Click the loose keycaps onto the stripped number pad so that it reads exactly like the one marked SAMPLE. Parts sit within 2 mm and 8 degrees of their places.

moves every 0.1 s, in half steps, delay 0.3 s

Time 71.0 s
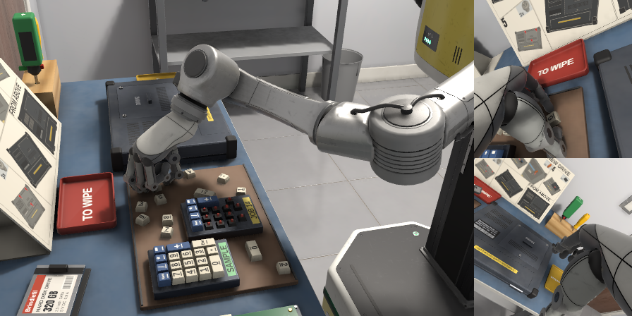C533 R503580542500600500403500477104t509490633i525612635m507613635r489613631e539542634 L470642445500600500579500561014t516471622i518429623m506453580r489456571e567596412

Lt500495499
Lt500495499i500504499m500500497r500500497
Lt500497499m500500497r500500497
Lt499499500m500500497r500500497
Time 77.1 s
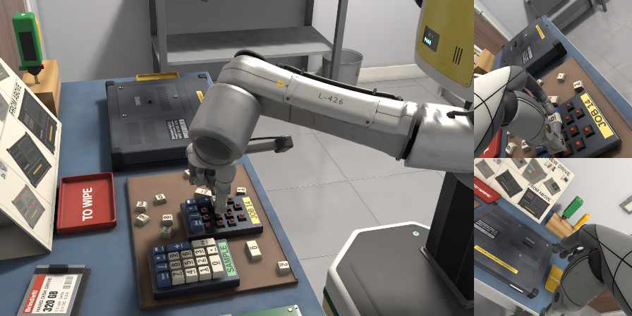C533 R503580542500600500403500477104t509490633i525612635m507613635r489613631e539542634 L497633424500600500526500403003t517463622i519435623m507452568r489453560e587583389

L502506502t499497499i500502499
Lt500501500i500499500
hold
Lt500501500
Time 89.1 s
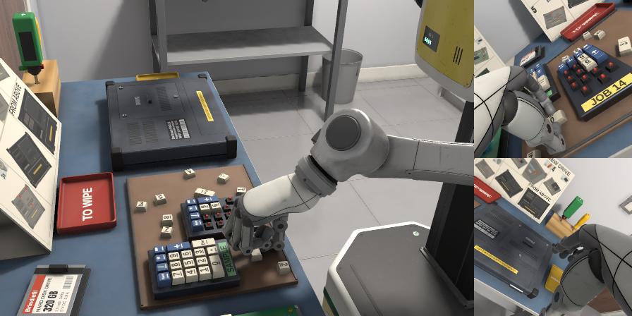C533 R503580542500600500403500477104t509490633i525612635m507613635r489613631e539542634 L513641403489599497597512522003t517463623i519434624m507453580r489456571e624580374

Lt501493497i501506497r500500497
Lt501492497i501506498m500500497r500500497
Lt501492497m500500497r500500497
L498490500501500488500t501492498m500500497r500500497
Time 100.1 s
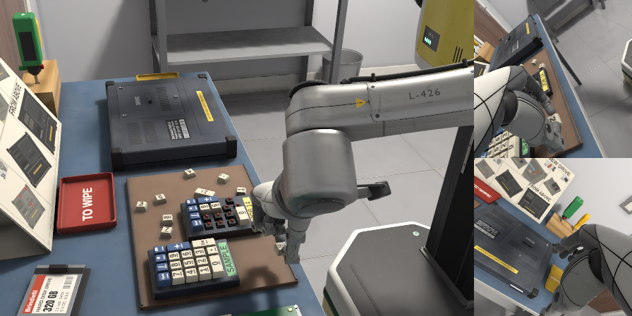C533 R503580542500600500403500477104t509490633i525612635m507613635r489613631e539542634 L522632396500600500537500407002t517463622i519436624m507453569r489455562e609553379

L489496521498436502500t500494498m500499500r500499499e509456509
L489496519500442502500e499460512
L491498517500448502500
L491500519498450502500e498494502
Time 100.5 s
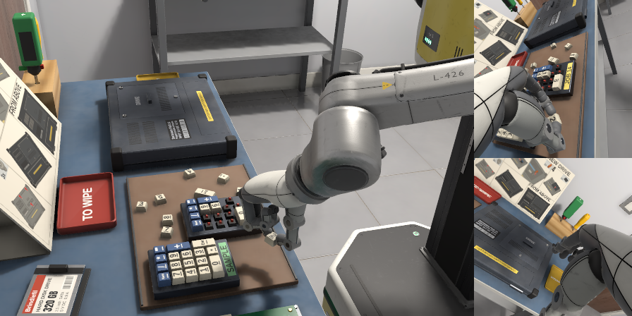C533 R503580542500600500403500477104t509490633i525612635m507613635r489613631e539542634 L519631399501600499577499436003t517463622i519436624m507452568r489454561e616546379

L491500521498452502500e500520494
L491500519500448502500
L489498519500440504500
L485496521498436504500
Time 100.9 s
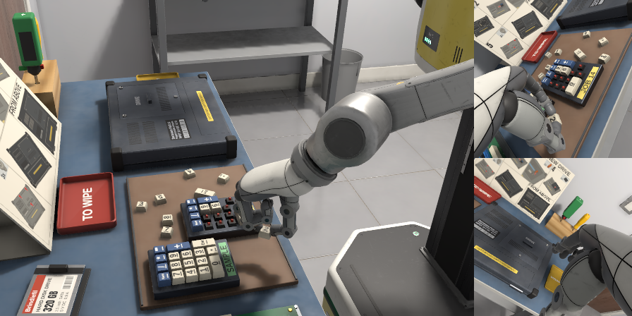C533 R503580542500600500403500477104t509490633i525612635m507613635r489613631e539542634 L516631403502600500596498472003t517463622i519436624m507451568r489454560e617540380

L485498521498434502500
L485498521500434502500
L485498521500434502500e435504523
L487500519498434500500e428498529
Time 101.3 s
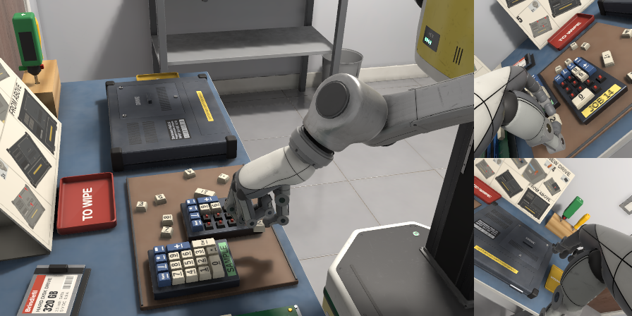C533 R503580542500600500403500477104t509490633i525612635m507613635r489613631e539542634 L514631407501600500599499515003t517463622i519436624m507451568r489454560e616546379

L487498521498434498500e424500533
L487498521498434498500e421502540
L487498521498434498500e419500546
L487500521500434498500e421502550
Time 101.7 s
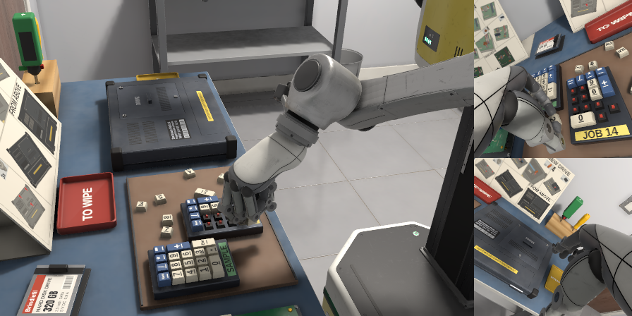C533 R503580542500600500403500477104t509490633i525612635m507613635r489613631e539542634 L510631411499600501580500560003t517463622i519436624m507451568r489454560e604547383

L487498521500434498500e422506554
L487498521498434498500e426508555
L489498521498434496500e428500561
L489502521500438496500e434502561
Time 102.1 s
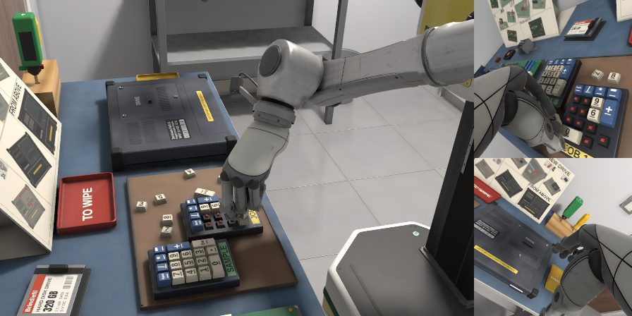C533 R503580542500600500403500477104t509490633i525612635m507613635r489613631e539542634 L507631415499600501542500591003t517463622i519436624m507451568r489454560e589547391

L491510519500448498500e447510550
L495514512500462498500
L500508504500482498500t500494498
L502500502
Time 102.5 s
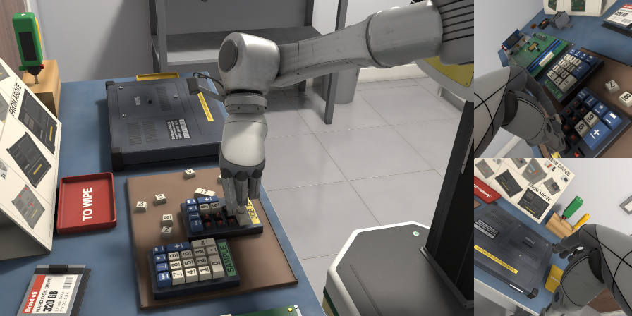C533 R503580542500600500403500477104t509490633i525612635m507613635r489613631e539542634 L504631419499600500495500600003t517463622i519436624m507451568r489454560e575548402

hold
hold
L500504500
L500508498500498500500
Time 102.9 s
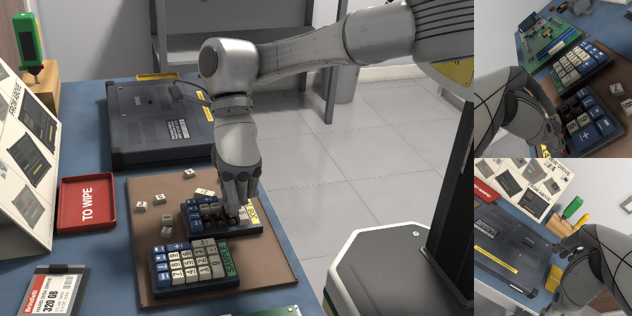C533 R503580542500600500403500477104t509490633i525612635m507613635r489613631e539542634 L503633420500600500478500598003t517463622i519436624m507451568r489454560e571550406

L500508500
L502508500t500495498i501504498
Lt500498499i500501499
L502502500t500501500i500499500
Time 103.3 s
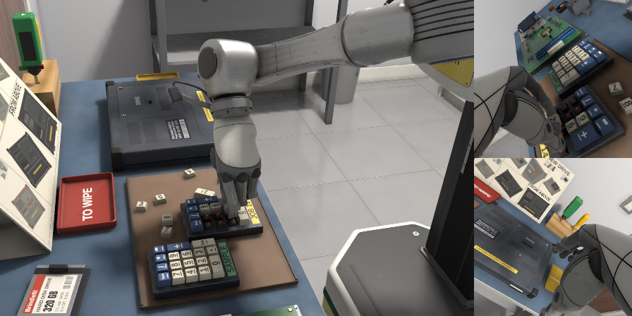C533 R503580542500600500403500477104t509490633i525612635m507613635r489613631e539542634 L503634420500600500478500597003t517463622i519436624m507451568r489454560e570550407

hold
Lt500501500i500499500
Lt500502500
L504496500t500503500i500498500
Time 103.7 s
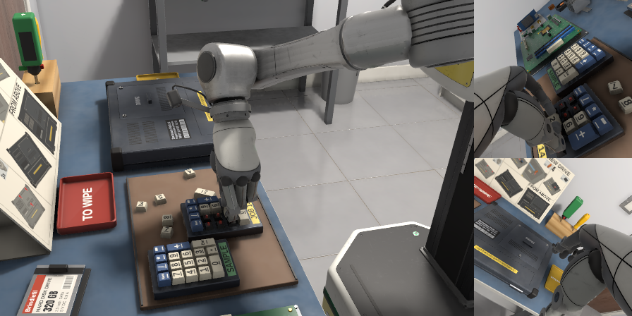C533 R503580542500600500403500477104t509490633i525612635m507613635r489613631e539542634 L503636420500600500477500597004t517463622i518435624m507451568r489454560e570551407

L504486500502500502500t499504500
L504478502506500504500m500501502r500501502
L507482514516500503500t500501500m500501506r500501505
L510490521520500505500m500502508r500503507
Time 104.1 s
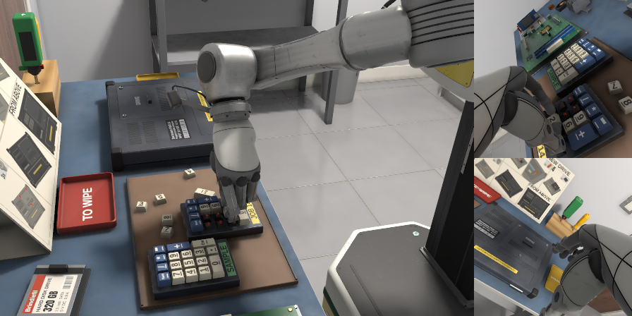C533 R503580542500600500403500477104t509490633i525612635m507613635r489613631e539542634 L503636420500600500477500597006t517465622i518433624m507451568r489454560e570551407

L507496516514500503500t500499500m500501508r500502507
Lm500500506r500501506
L502498500
Lr500500502
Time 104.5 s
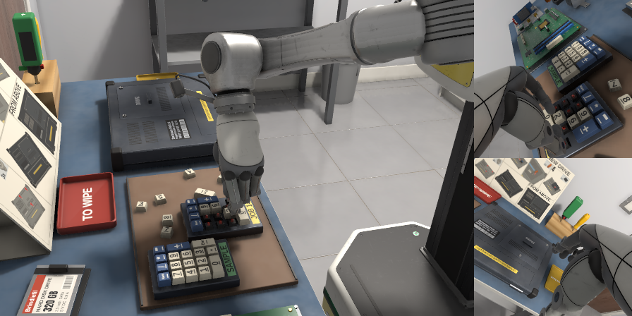C533 R503580542500600500403500477104t509490633i525612635m507613635r489613631e539542634 L504632423497599510477490597009t517467622i518432624m507453573r489455565e573549403

Lm500500501r500500501
hold
hold
hold
hold
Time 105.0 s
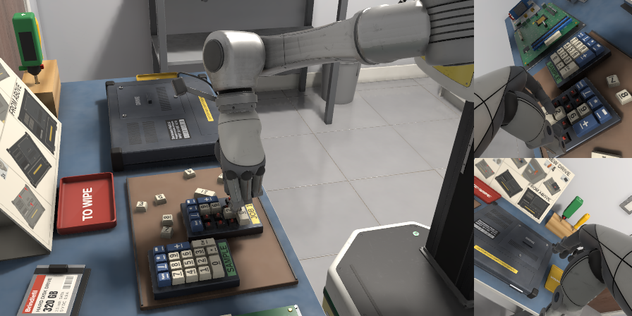C533 R503580542500600500403500477104t509490633i525612635m507613635r489613631e539542634 L504632424497599512478487597008t517467622i518432624m507453580r489456571e574549403

L502514498
L502528498
L502522500
Li499498502
Li499497503
hold
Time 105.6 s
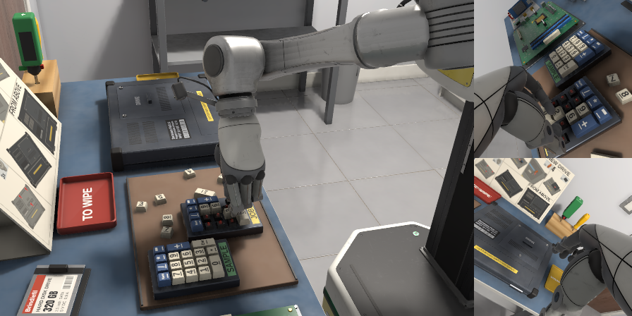C533 R503580542500600500403500477104t509490633i525612635m507613635r489613631e539542634 L504635423497599512477488597007t517467622i519434622m507453580r489456571e573551403

L502508504500500498500i499496504
L501496508488504497500i499495504
L497482514477508494500i498495505
L490476523482520495500e474484534
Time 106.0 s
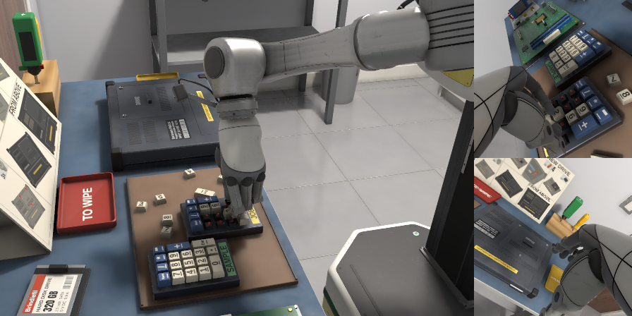C533 R503580542500600500403500477104t509490633i525612635m507613635r489613631e539542634 L504635423497599511477488597006t517467622i519434621m507453580r489456571e573551403

L482476529492534499500i499500500e485486521
L478484534500544500500i501502498e495494508
L475494538502550502500i501503498e494498506
L471498540500552502500
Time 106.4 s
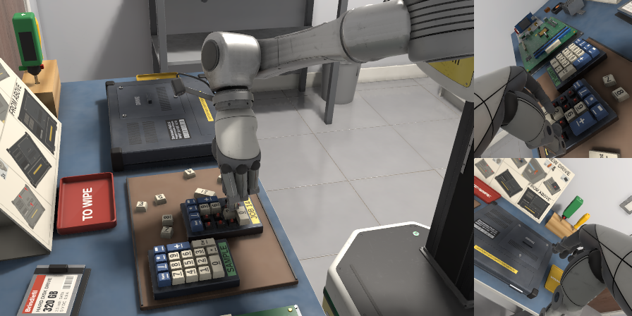C533 R503581542500600500403500477104t509490633i525612635m507613635r489613631e539542634 L502632426500600500485500599009t517467622i517429626m507453580r489456571e569549408

L471500540500550502500
L476502536502544500500
L484504527502534502500
L493502515500520502500
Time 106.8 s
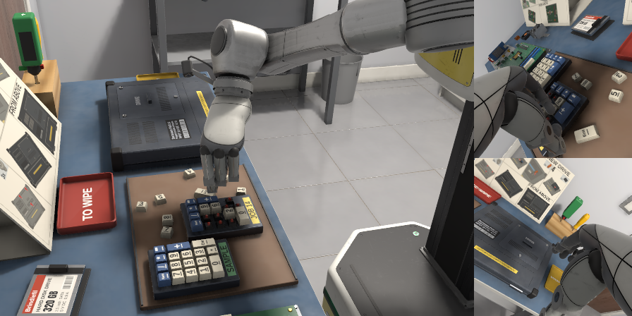C533 R503580542500600500403500477104t509490633i525612635m507613635r489613631e539542634 L496630433500600499520501598008t517466622i518432624m507453580r489456571e569547409

hold
hold
hold
L502518500498500502500
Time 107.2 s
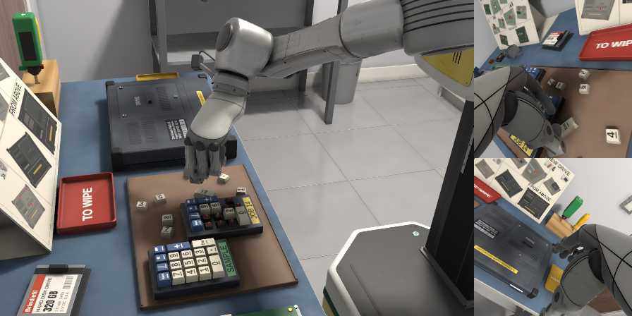C533 R503580542500600500403500477104t509490633i525612635m507613635r489613631e539542634 L492631439500600499544501590008t517466622i518432624m507453580r489456571e569548409

L502536500494500504500
L502540502492500505500e483522515
L502532502492500505500e485516515
L502522502e489520509
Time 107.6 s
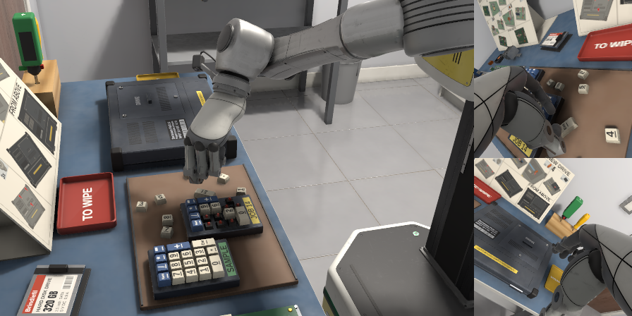C533 R503580542500600500403500477104t509490633i525612635m507613635r489613631e539542634 L492633439500600499544501590008t517466622i518432624m507453580r489456571e568549409

L502514500e494518502
L502506498e496510502
Le498502502
Lt500499500i500502500
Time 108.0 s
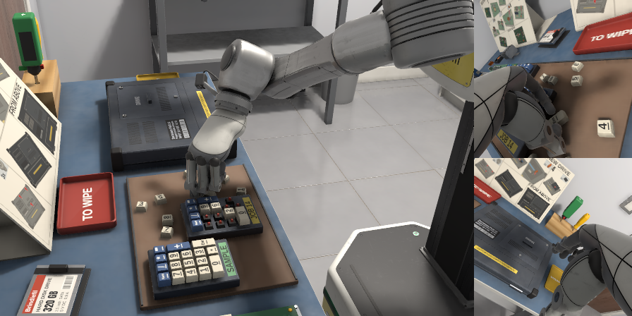C533 R503580542500600500403500477104t509490633i525612635m507613635r489613631e539542634 L492640439497600494544507589007t517466622i518432624m507453580r489456571e566553411

Lt501496500i501505500
hold
Lt501495500i501506499
Lt500498499i500503498
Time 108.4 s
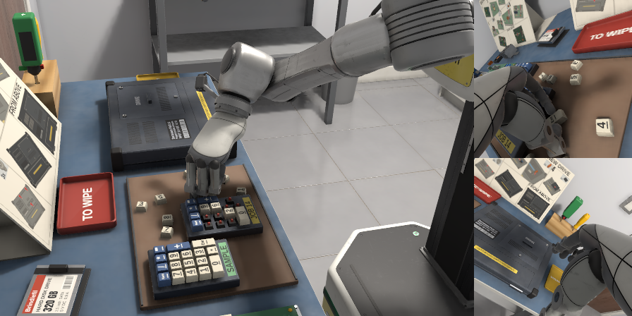C533 R503580543500600500403500477104t509490633i525612635m507613635r489613631e539542634 L492641439497600494544507589007t517466622i519433624m507453580r489456571e566554411

Lt500495498i500505497m500500497r500500497
Lt501494498i501506497
Lt501493498m500500496r500500497
Lt501493498m500500497r500500497
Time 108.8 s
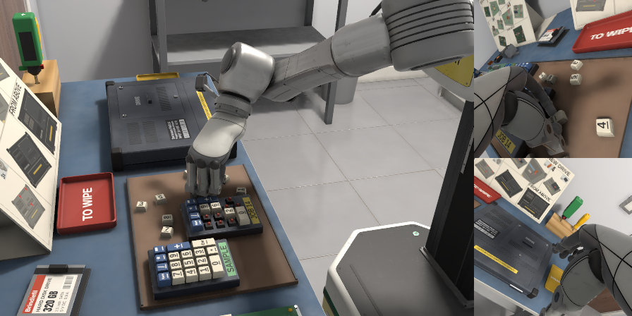C533 R503580542500600500403500477104t509490633i525612635m507613635r489613631e539542634 L492641439497600494544507589004t517465623i519436624m507453580r489456571e566554411

Lt501493498m500500497r500500497
Lm500500497r500500497
L502498500m500500497r500499497
L502490498506500498500
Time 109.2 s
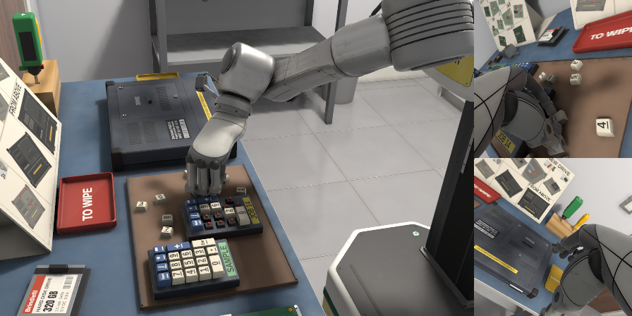C533 R503580542500600500403500477104t509490633i525612635m507613635r489613631e539542634 L492641439497600494544507589003t517465622i519437623m507453575r489456567e566554411

L502480498512502495500m500500497r500499497
L504464498510508495500
L506454498504518498500m500500497r500499498
L508460493500538500500
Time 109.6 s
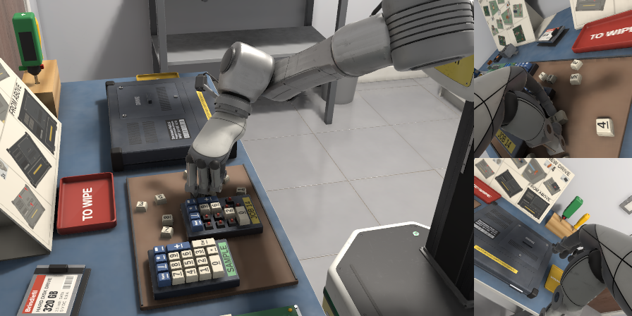C533 R503580542500600500403500477104t509490633i525612635m507613635r489613631e539542634 L492640439498600496544505590003t517464623i519437623m507453572r489456563e566553410

L510472493500556500500t501493497i500505498m500499498r500498499
L513486491502562500500e549490454
L513496489502564500500e551494454
L513498489500564500500e549504456
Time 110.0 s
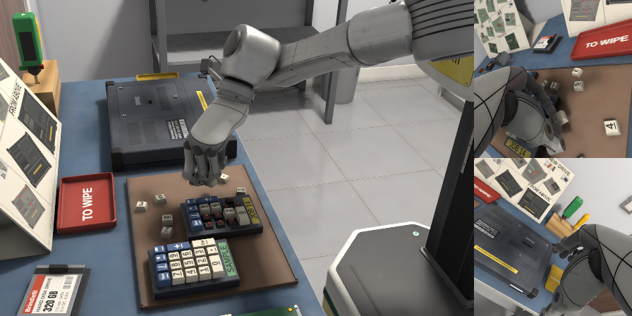C533 R503580543500600500403500477104t509490633i525612635m507613635r489613631e539542634 L493633439500600499558501582003t517464623i519437623m507453569r489454561e572549405

L513500491500564500500e547506461
L511500491502566500500e546500467
L511500491502566502500e540498473
L513498491502564502500e535492480
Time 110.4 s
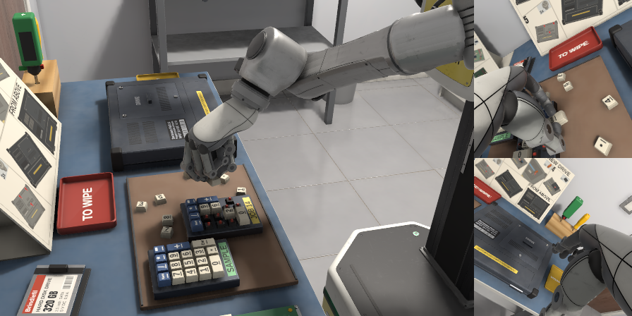C533 R503580542500600500403500477104t509490633i525612635m507613635r489613631e539542634 L495631437500600499589500547004t517464622i519437624m507452568r489453560e583547395

L513498491502564500500
L512498493502566498500
L512500493502564498500
L509496491502556500500
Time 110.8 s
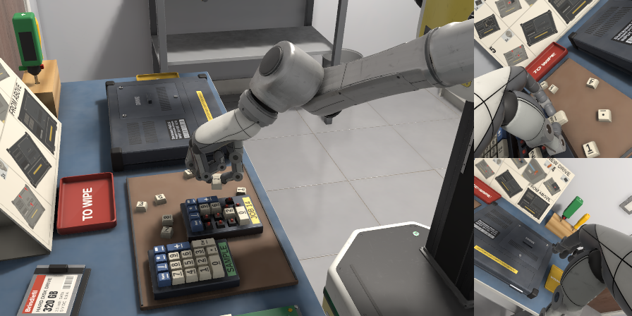C533 R503580542500600500403500477104t509490633i525612635m507613635r489613631e539542634 L497631435500600499600500500004t517464622i519437624m507452568r489453560e592546389

L507496491502546502500e489484513
L508496495500544502500e501540484
L512500495498554498500e504574472
L513500491500562498500e495574480
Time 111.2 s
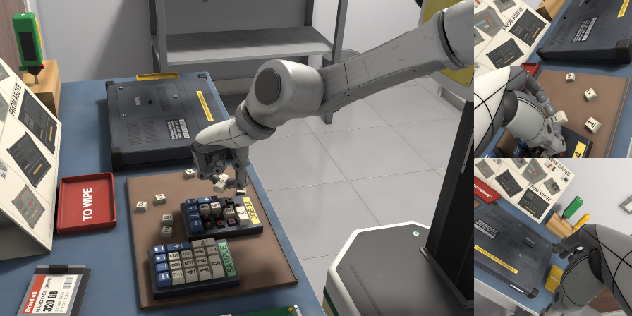C533 R503580542500600500403500477104t509490633i525612635m507613635r489613631e539542634 L500631433501600500589499455004t517464622i519437624m507452568r489453560e593537392

L514498493502566498500
L514498495502564498500
L512506495500554498500
L510512497500540498500
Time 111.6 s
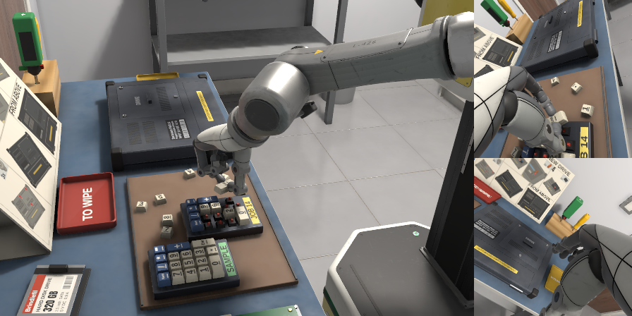C533 R503580542500600500403500477104t509490633i525612635m507613635r489613631e539542634 L501631431499600499565500424003t517464622i519437624m507452568r489453560e594547388

L506510500500522498500
hold
hold
hold
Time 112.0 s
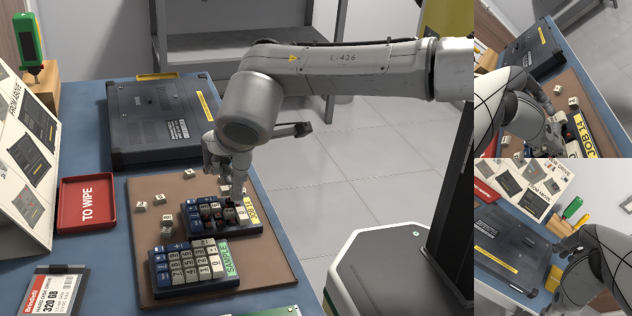C533 R503580542500600500403500477104t509490633i525612635m507613635r489613631e539542634 L503632430499600500531500405003t517464622i519437624m507452568r489453560e590557388

L500504498
L500510498
L500512500
L502508500t500495498i500504498
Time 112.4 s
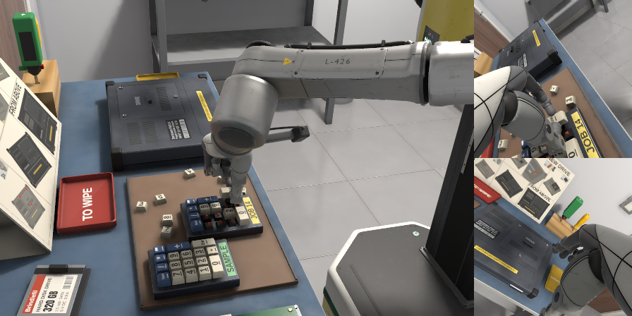C533 R503580542500600500403500477104t509490633i525612635m507613635r489613631e539542634 L503633430500600500528500404004t517464622i519437624m507452568r489453560e589558388

L502504500t500498500i500501500
Lt500501500i500499500
L502500502
Lt500501500i500499500
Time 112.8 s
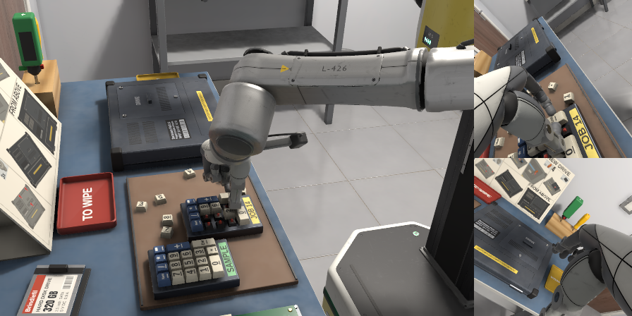C533 R503580542500600500403500477104t509490633i525612635m507613635r489613631e539542634 L503636430500600500528500404004t517464622i519436624m507452568r489453560e589559389

Lt500501500i500499500
L502496500t500502500i500498500
L502486500496498500500e490486507
L502476500492498499500i500498500m500500501r500501501
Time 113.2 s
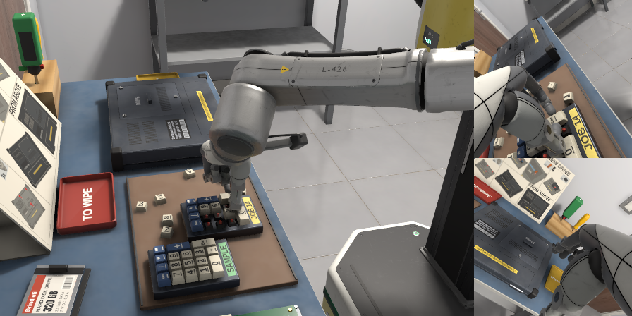C533 R503580542500600500403500477104t509490633i525612635m507613635r489613631e539542634 L503636430500600500528500404006t517465622i519435624m507452568r489453560e589559389

L499478492486500495500m500501505r500502504
L499490482479500493500t500499500m500501506r500501506
L499496486486500495500m500500506r500501506
L502498496494500498500m499500507r500501506
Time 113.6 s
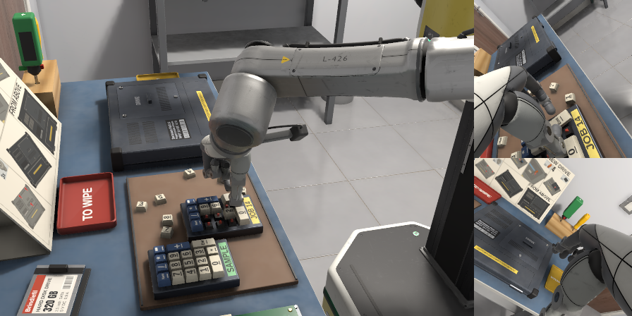C533 R503580542500600500403500477104t509490633i525612635m507613635r489613631e539542634 L503633429501600496529496404008t517467622i519433624m507452568r489454561e588556389

Lm499500506r500502505
hold
Lm500500502
hold
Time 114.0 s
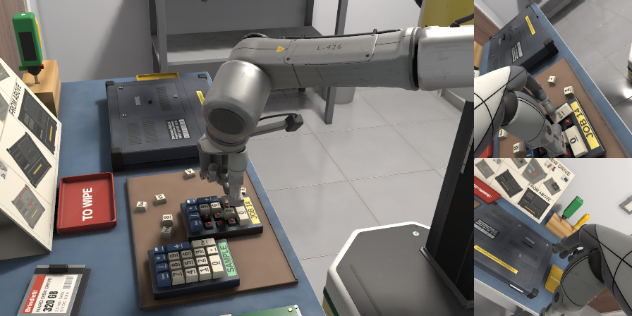C533 R503580542500600500403500477104t509490633i525612635m507613635r489613631e539542634 L503633426504599487528487405007t517466622i519432624m507453577r489456569e587554391

L500498502
L500498504
hold
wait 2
L502514502
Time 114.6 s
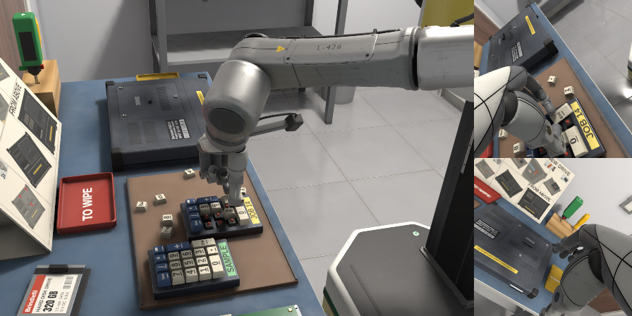C533 R503580542500600500403500477104t509490633i525612635m507613635r489613631e539542634 L503633426504599487528487405007t517466622i519432624m507453580r489457571e586554391

L502526502
L502520500
hold
L504504496i499502500
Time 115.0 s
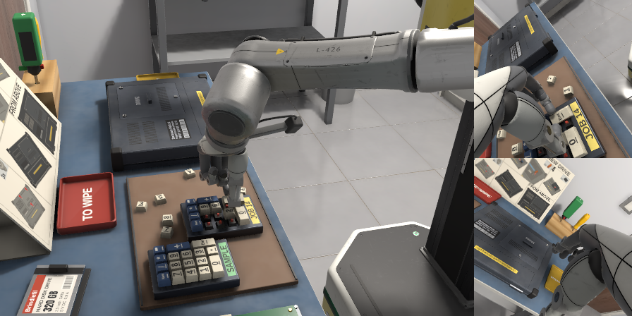C533 R503580542500600500403500477104t509490633i525612635m507613635r489613631e539542634 L503634427504599488528487405008t517466622i519432624m507453580r489457571e586554391

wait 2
L504506496
L504508496i500503500
L504510496
hold
L504508494
hold
Li500502501
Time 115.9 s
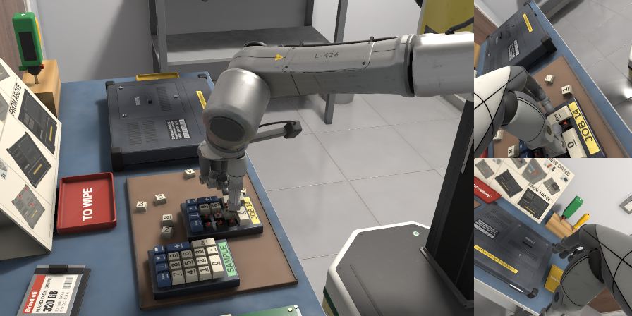C533 R503580543500600500403500477104t509490633i525612635m507613635r489613631e539542634 L502636428504599488528487405007t517466622i518432623m507453580r489457571e586556391

L504510494
L504512494t500501501
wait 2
L504504498
L502496500
L502488502i500501501
L504478502502500502500
L506474502508500503500e506492498
L510478501514500505500t500500499i500500499
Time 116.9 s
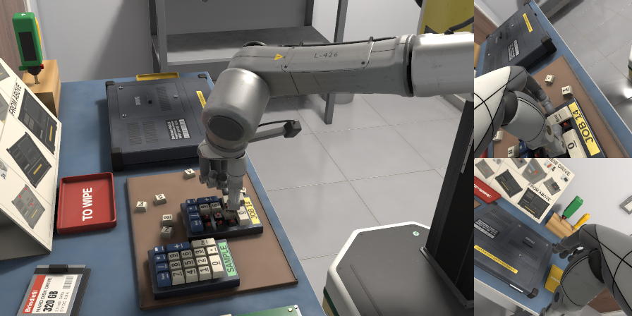C533 R503580542500600500403500477104t509490633i525612635m507613635r489613631e539542634 L502636428504599488528487405007t517466623i518432624m507453580r489457571e586556391

L512486501516500505500i500499499
L514492499514500503500
L510494501508500501500
hold
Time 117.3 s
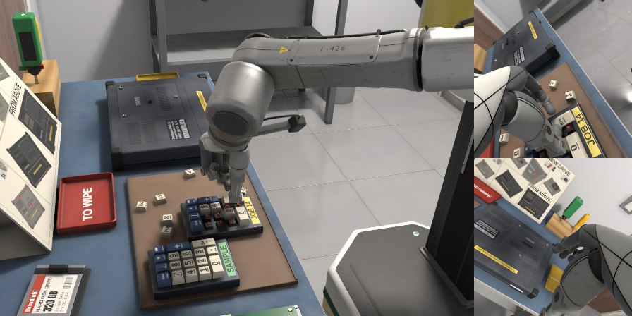C533 R503580542500600500403500477104t509490633i525612635m507613635r489613631e539542634 L503632428502600493529493404008t517467623i518433624m507453580r489457571e588554390

hold
hold
L500508502500502500500
L500518504
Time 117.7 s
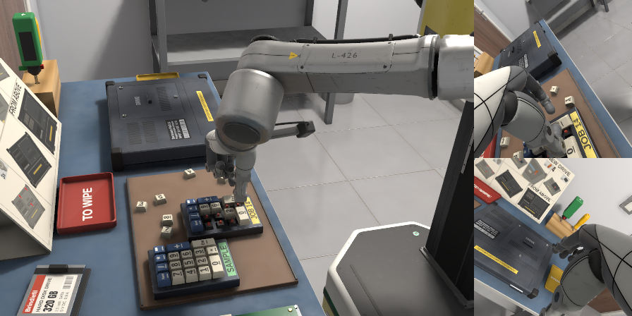C533 R503580542500600500403500477104t509490633i525612635m507613635r489613631e539542634 L505631429500600500529500404008t517467622i518432624m507453580r489457571e591556388

L500520504500502500500
L500516502
L502512502
L502508502
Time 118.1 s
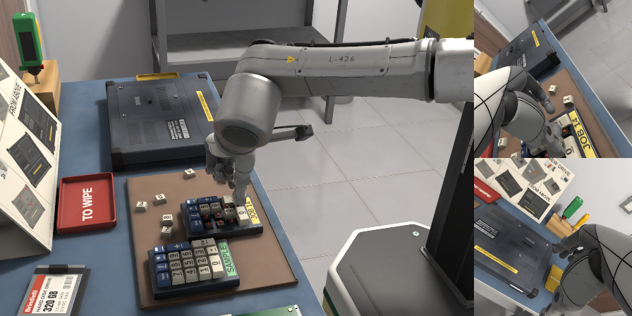C533 R503580542500600500403500477104t509490633i525612635m507613635r489613631e539542634 L505633429500600500528500404008t517467622i518432624m507453580r489457571e590557388

hold
Lt500500501
Li500502500
Lt500497501i500505500
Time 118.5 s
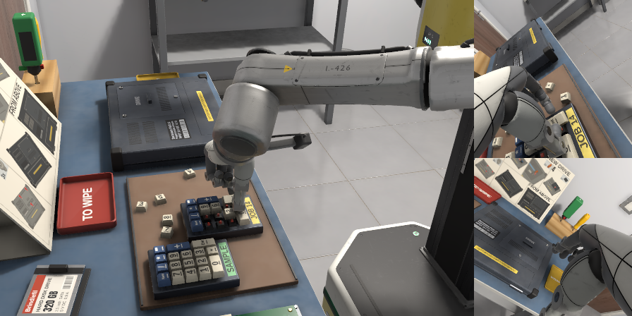C533 R503580542500600500403500477104t509490633i525612635m507613635r489613631e539542634 L504636429500600500527500404008t517467621i518432624m507453580r489457571e589559388

hold
Lt501497501i501505500
Lt501496501i501505500
Lt500498500i500503499
Lt500496498i500506496m500500497r500499498
